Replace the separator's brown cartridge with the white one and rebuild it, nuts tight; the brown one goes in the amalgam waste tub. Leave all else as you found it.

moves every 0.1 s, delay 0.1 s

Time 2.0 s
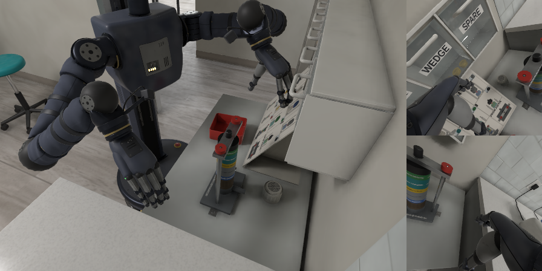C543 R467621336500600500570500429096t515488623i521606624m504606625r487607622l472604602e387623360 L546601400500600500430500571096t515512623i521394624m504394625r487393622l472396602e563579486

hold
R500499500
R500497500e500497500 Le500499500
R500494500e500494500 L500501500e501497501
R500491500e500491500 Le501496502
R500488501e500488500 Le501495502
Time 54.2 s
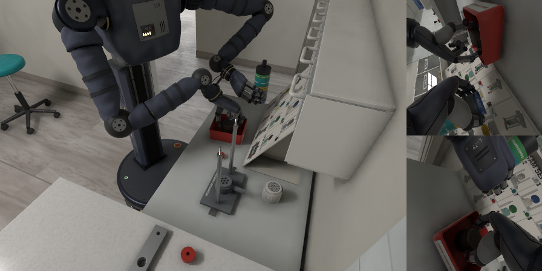C543 R523656432502598481599501512052t515512625i524580625m506579625r490542556l478541551e431627397 L554639456593534489512500599049t516486625i521422626m504422625r488423622l473424609e561581535

Rt500497500i500504500m500504500
Rt500496500i500504500m500504500r500499504l501499503
Rt500497500
Rt500499500i500501500r500499507l501499506
hold
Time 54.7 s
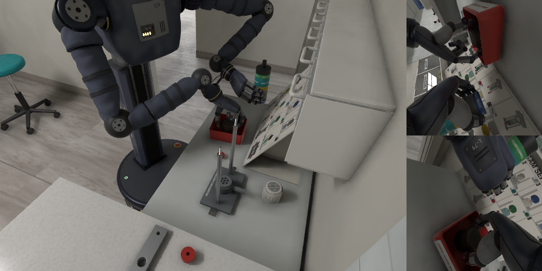C543 R523656432502598481599500512061t515509625i524584625m506584625r490540559l479540553e431627397 L554639456593534489512500599049t516486625i521422626m504422625r488423622l473424609e561581535

Rr500500504
Rl500500502
Rr500500502l500500502
R500498500
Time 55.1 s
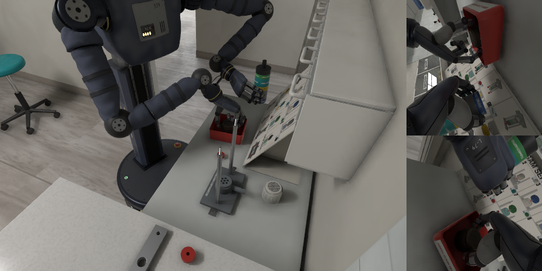C543 R523656432502598481599501512061t515509625i524584625m506584625r490540565l479539558e431627397 L554639456593534489512500599049t516486625i521422626m504422625r488423622l473424609e561581535

R500491500
R500481499
R502471495
R505464488500501500500
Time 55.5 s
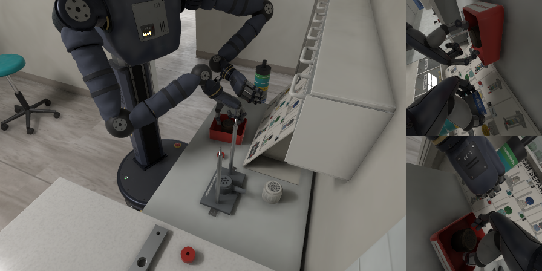C543 R523650431502598481599500512061t515509625i524584625m506584625r490540566l479539559e432626397 L554639456593534489512500599049t516486625i521422626m504422625r488423622l473424609e561581535

R510465475e515484484
R515470464500501500500t500496500i500505500m500505500e513481480
R517474457500502500500t500494500i500506500m500506500e510481480
R517477454500502500500t500495500
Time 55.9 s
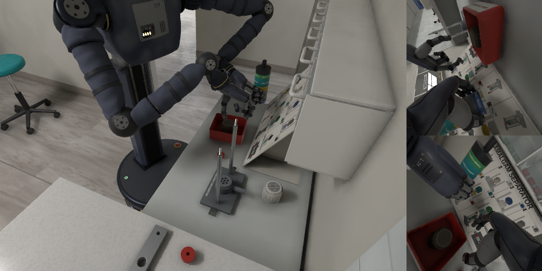C543 R529636419502598481599500511065t515507625i524587625m506587625r490540566l479539559e438620391 L554639456593534489512500599049t516486625i521422626m504422625r488423622l473424609e561581535

R517480453500502500500
R517482453500503500500 Li498516497l501503500
R516484452
R515485452500502500500
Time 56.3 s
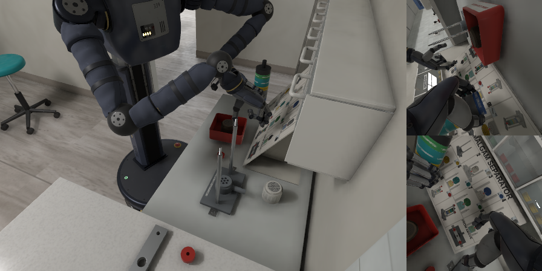C543 R537627398501598481600501507072t515503625i524590625m506590625r490540566l479539559e442612383 L554639456593534489512500599049t516486625i521422625m504422625r488423622l473424609e561581535

R512488451500503499500
R509492450499503499500
R503504450499502500500
R499516454500502500500
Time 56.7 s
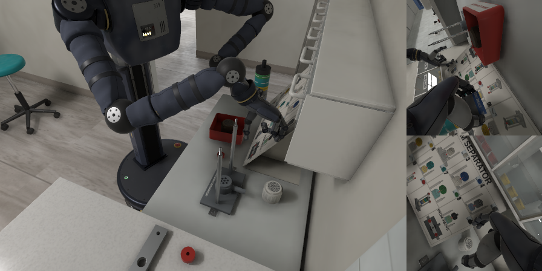C543 R542623376500598481600500504072t515503625i524590625m506590625r490540566l479539559e444604377 L554639456593534489512500599049t516486625i520422625m504422625r488423622l473424609e561581535

R506530464500501499500
R516538474
R520539482500499500500
R519536487499498500500
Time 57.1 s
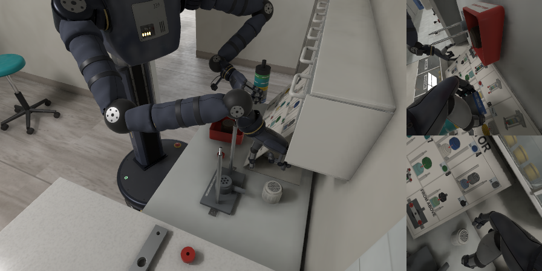C543 R546637361500598482600501502072t515503625i524590625m506590625r490540566l479539559e444604377 L553639456593534489512500599049t516486625i520422625m504422625r488423622l473424609e561581535

R515529491499498499500
R509521495 L499499500
R505510498
hold
